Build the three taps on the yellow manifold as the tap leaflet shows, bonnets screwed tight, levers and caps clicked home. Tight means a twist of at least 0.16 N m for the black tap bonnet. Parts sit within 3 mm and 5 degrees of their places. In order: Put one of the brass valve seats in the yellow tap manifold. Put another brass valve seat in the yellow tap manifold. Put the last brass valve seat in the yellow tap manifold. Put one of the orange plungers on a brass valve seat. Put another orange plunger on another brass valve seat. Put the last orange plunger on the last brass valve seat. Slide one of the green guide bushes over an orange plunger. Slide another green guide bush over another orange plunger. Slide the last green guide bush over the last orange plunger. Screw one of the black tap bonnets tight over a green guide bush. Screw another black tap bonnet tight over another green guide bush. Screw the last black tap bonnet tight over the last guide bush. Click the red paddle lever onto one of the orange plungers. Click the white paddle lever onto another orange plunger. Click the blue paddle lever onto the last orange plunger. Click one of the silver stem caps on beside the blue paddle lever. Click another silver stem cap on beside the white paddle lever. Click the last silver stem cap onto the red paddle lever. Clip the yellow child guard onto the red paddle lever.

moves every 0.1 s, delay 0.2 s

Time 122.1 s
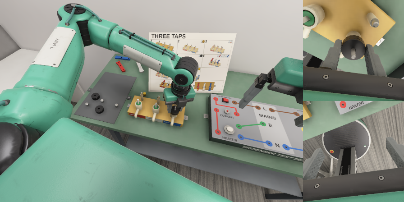C552 R571565293499600500591501458110e647524243 L525618331500600500600500498041e440543363 E525552

L498500499500558500500
L498500499500558500500
L498500499499558500500e501501500
L498500499499558500500
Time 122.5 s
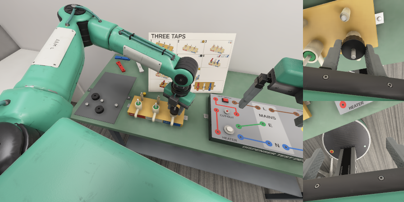C552 R571565293499600500591501458110e647524243 L525618331500600500564500423041e440543363 E525552

L498500499500558500500
L497500500500558500500e499502500
L497500500500558500500
L497500500500558501500e501500500
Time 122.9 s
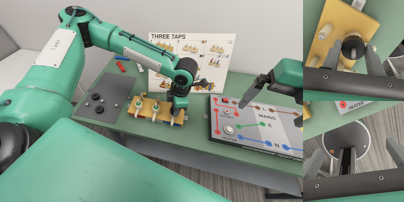C552 R571565293499600500591501458110e647524244 L525618331501600500483500401041e440544363 E525552

L497500500500558501500
L498500500500558501500e502499500
L498500500500558500500
L498500501500557500500
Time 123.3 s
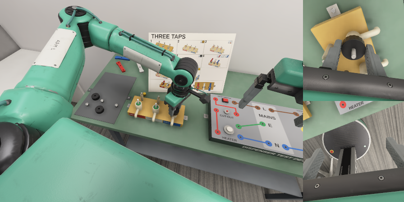C552 R571565293499600500591501458110e647524244 L525618331500600500414500448041e440543363 E525552

L498500501500557501500e499501501
L498500501500558500500
L498500501500558500500e500500500
L499500501500558500500
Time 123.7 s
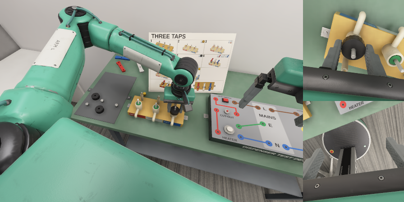C552 R571565293499600501591501458110e647524244 L525618331500600500405501530041e439544363 E525552

L499500501500557500500e501500500
L499500501500558500500
L499500500500556500500e501500500
L499500500500547500500
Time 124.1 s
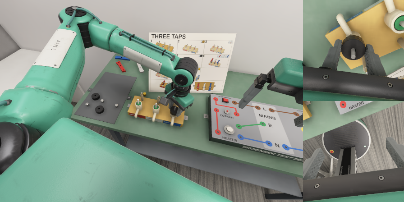C552 R571565293499600500591501458110e647524244 L525619331500600500460500592041e440544363 E525552

L499500500500533499510
L499500500500506499500
L499500500500480500500
L500499499500459500500e501497500
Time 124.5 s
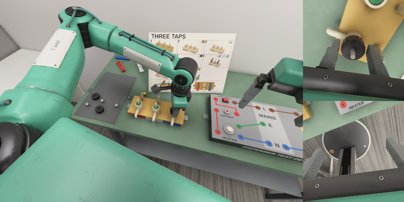C552 R571565293499600500591501458110e647524243 L525619331500600500504500600051e439544363 E525552

L500499499500447500500
L499499499501443500500
L499500499501442500500e502502500
L499499499500441500500
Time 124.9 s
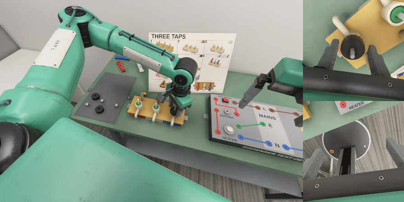C552 R571565293499600500591501458110e647524244 L525619331500600500438500578051e439544363 E525552

L499499499500441500500e500499500
L499499499500442500500
L500499499500442500500
L500499499500441500500e501499500
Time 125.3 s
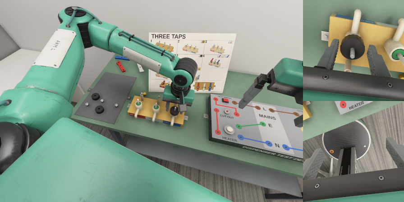C552 R571565293499600500591501458110e647524243 L525619331500600500400500503051e440544363 E525552

L499500500500442501500
L499499499500442501500
L499499499501441500500e501500500
L499499499501441500500
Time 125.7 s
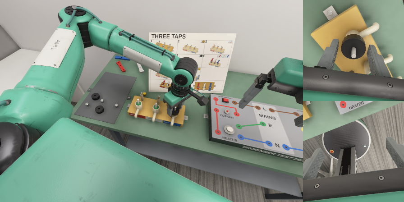C552 R571565293499600500591501458110e647524243 L525619331500600499433499426051e440544363 E525552

L499500499500442500500e500500500
L499500500500442500500
L500499500501441500500
L500499499500441500500e501500500
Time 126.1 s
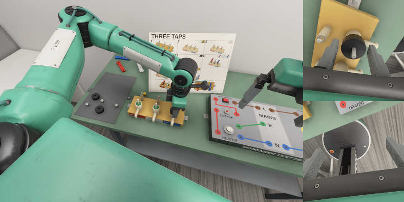C552 R571565293499600500591501458110e647524243 L525619331500600500514500401051e440543363 E525552

L499499499500442500500
L499499499500442500500e500499500
L499500499500441500500
L499499499501441500500e501499500
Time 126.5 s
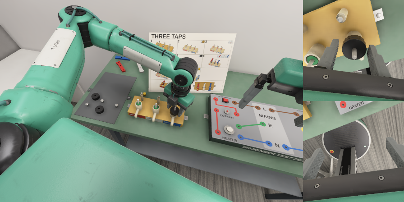C552 R571565293499600500591501458110e647524243 L525619331500600500584500446051e440543363 E525552

L499499500501442500500
L500499499500442500500e500498500
L500500499500444500500
L499499499500452500500
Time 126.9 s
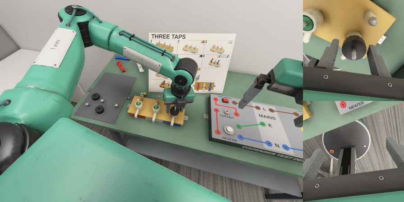C552 R571565293499600500591501458110e647524243 L525619331500600500595500530051e440543363 E525552

L499499499500464500500
L499499500501480500500
hold
hold
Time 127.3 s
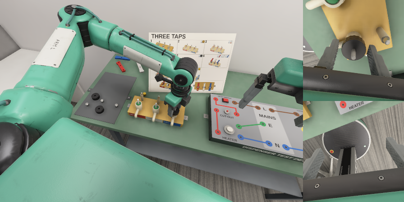C552 R571565293499600500591501458110e647524243 L525619331500600500566500575051e440543363 E525552

hold
L499500499500514500487
L499500499499528500500e500499500
L499499499499542500500
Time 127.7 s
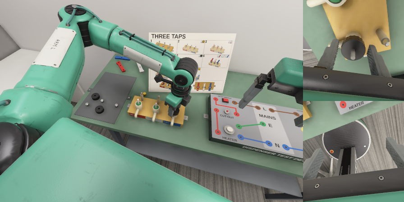C552 R571565293499600500591501458110e647524243 L525619331500600500571500570041e440543363 E525552

L499499499500553500496
L499499499500558500500e501500500
L499499499499559500500
L499499498499558500500
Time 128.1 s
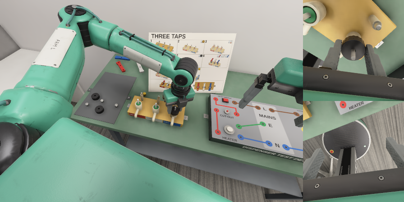C552 R571565293499600500591501458110e647524243 L525619331500600500600500505040e440543363 E525552

L498499498500558500500e501501500
L498499499500559500500
L498499499499559500500e499501500
L497499499499559500500
